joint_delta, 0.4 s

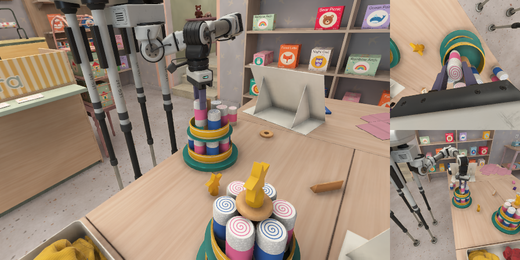R joints -45 101 83 126 77 89 38, 602 -125 1004, 0 0 -100, -88 48 0, 33. Torso joints 675. Base. Camera 1026 -643 1274, -58 66 -49, 77 63 -6

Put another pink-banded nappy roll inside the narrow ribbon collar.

R503476551510550472494498 B500500500
